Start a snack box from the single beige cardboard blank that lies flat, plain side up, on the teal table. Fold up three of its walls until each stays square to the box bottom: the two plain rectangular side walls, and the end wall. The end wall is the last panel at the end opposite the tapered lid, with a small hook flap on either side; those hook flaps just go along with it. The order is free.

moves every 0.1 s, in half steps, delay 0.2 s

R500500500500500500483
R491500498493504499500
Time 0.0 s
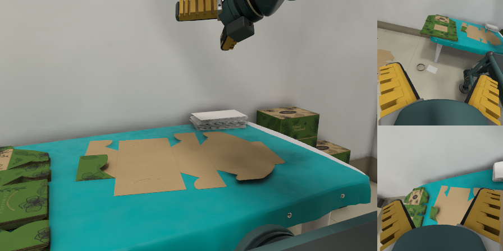C516 R506498407428540556569543558087e493409388 L466508214465539585592495540087e526420150

R478502492483508498500
R456508483467516498500
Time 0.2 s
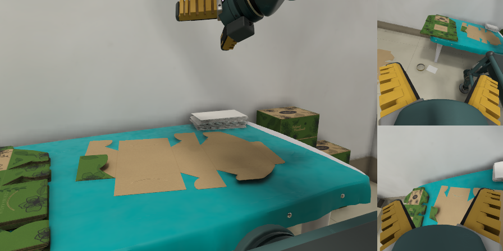C516 R506498407428541556569543558087e493409388 L466508214465539585592495540087e526420150

R436518476450526496500
R422530471440532493500
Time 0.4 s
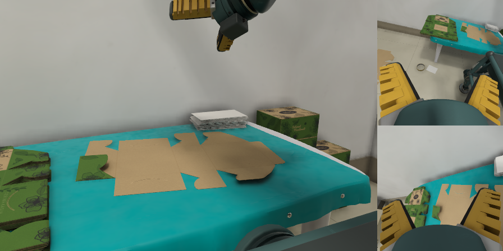C516 R503499406430546555572547551084e491407388 L466508214465539585592495540087e526420150

R414542467438534491500e463436478
R413556466438534491500
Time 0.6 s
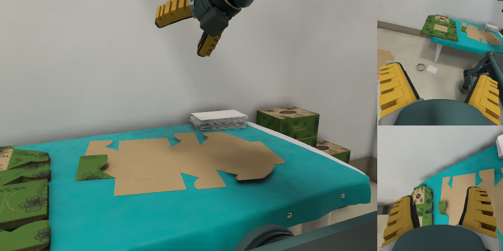C516 R492502402439561550578556527071e485397385 L466508214465539585592495540087e526420150

R413570466441536491500
R418580466447536491500
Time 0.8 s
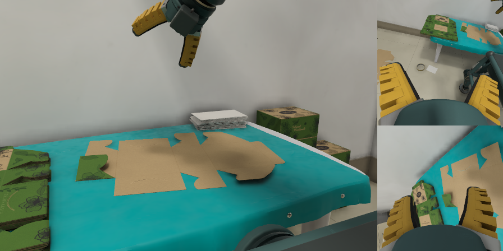C516 R485506400445571544581558509071e483394384 L466508214465539585592495540087e526420150

R424584468454534489500
R435582475469520481500
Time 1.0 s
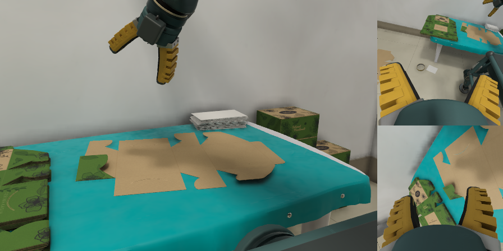C516 R476515396452581535582555486071e480392382 L466508214465539585592495540087e526420150

R446574479490500472500
R459562483509480465500
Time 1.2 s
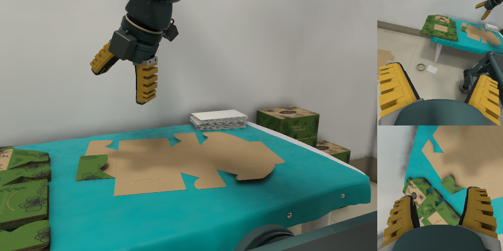C516 R468524393460588527582547468071e478396380 L466508214465539585592495540087e526420150

R466554484523462459500
R471548488528452456500
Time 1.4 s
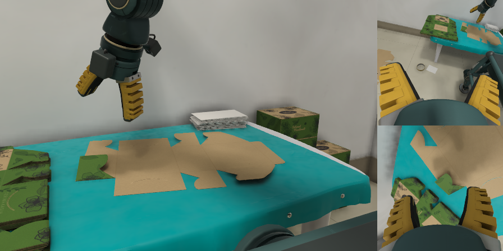C516 R462532391469592525588538470071e473401375 L466508214465539585592495540087e526420150

R470548489530450457500
R474538493526460464500
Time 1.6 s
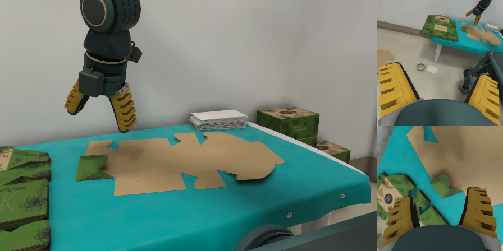C516 R459537389479593529596525487071e464407364 L466508214465539585592495540087e526420150

R481526494521470473500
R490514499513482485500
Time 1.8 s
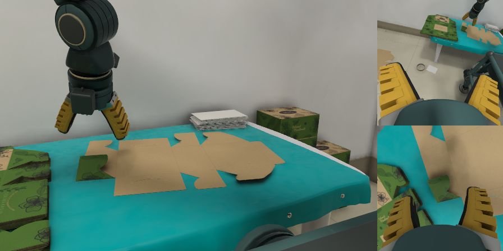C516 R456543388488593535599511506071e456415349 L466508214465539585592495540087e526420150

R497506500505492494500
hold
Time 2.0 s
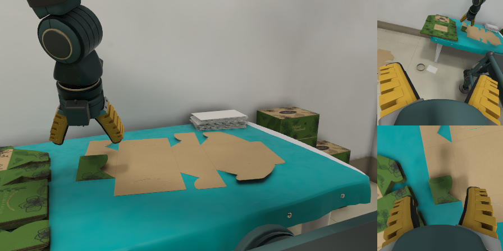C516 R454545387492591540599502516071e452421338 L466508214465539585592495540087e526420150

hold
hold
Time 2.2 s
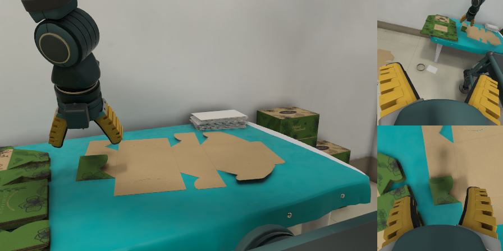C516 R453545387493591541598500518071e452423335 L466508214465539585592495540087e526420150

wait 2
R502500501
hold
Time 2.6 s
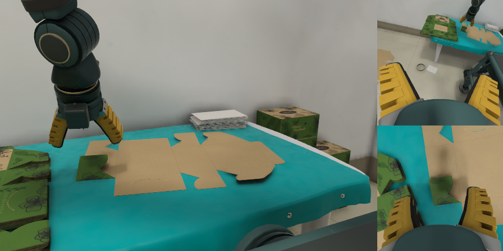C516 R454545387493591541598500518071e452423335 L466508214465539585592495540087e526420150

hold
R500502503
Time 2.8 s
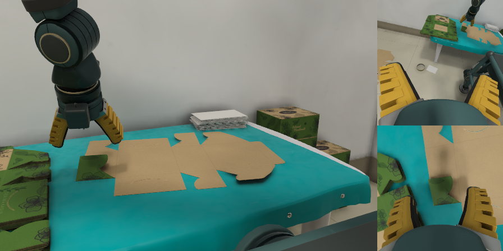C516 R454545388493591541598500518071e452423335 L466508214465539585592495540087e526420150

R498518509
R497536516
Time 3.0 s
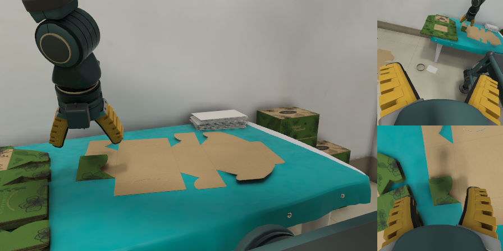C516 R454545388493591541598500518071e452423335 L466508214465539585592495540087e526420150

R497550521
R496556526
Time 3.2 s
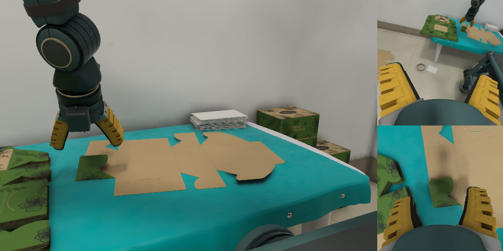C516 R453548389493591541598500518071e453425336 L466508214465539585592495540087e526420150

R498546520
R498526511502500501471
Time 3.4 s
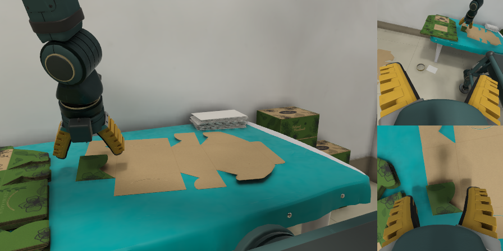C516 R453556392493591541598500518071e458434339 L466508214465539585592495540087e526420150

R498510506
hold
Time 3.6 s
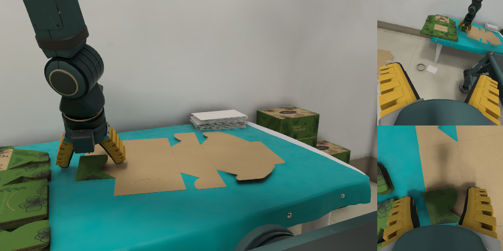C516 R453559394493591541598500517071e460437339 L466508214465539585592495540087e526420150

hold
hold
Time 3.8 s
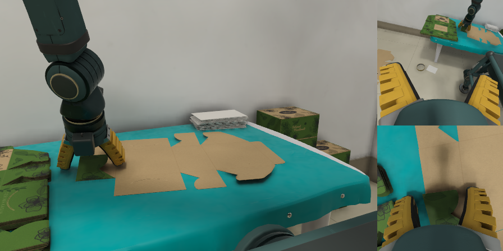C516 R453559394492591542598500518063e460438339 L466508214465539585592495540087e526420150

hold
R500498500499500502500
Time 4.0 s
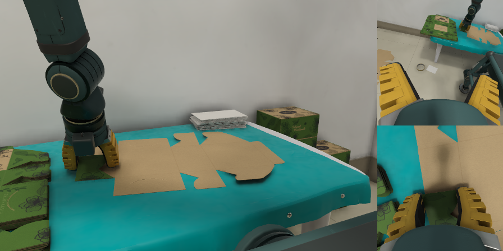C516 R453559394492591542598500518050e460438339 L466508214465539585592495540087e526420150

R504494501497500516500e505482537
R509490502495500530490
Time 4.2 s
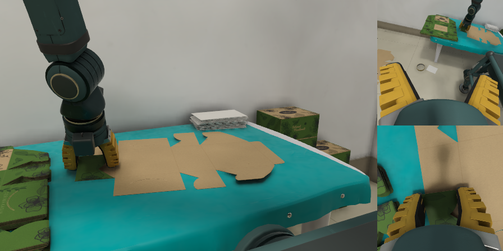C516 R453559394492591542598500518050e460438339 L466508214465539585592495540087e526420150

R517490496496500523500
R523492486498500509500
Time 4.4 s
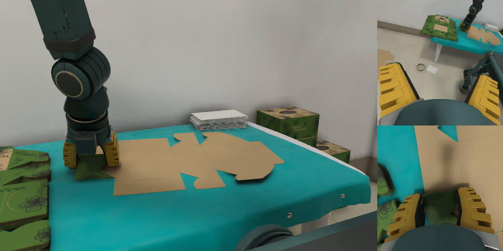C516 R453558394485590541598508517050e461436342 L466508214465539585592495540087e526420150

R538496475
R555500468
